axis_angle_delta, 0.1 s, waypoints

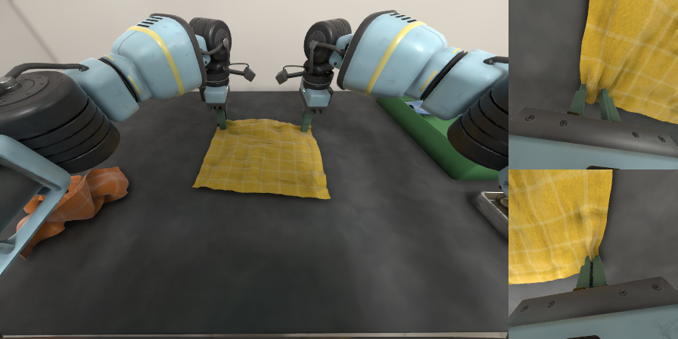R 683 -150 14, 0 0 -100, 100 0 0, 2. L 699 94 14, 0 0 -100, -100 0 0, 24. Base. Head 0 49. Camera 250 0 311, 66 0 -75, 0 -100 0

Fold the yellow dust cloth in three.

right position: 0.0 0.0 -0.2; rotation: 0.71 -0.39 0.59 0.4; gripper: 0.0
left position: -0.3 0.0 -0.3; rotation: -0.12 0.93 0.35 0.4; gripper: 1.5
base: 0.0 0.0 0.0
head: 0.0 -0.2
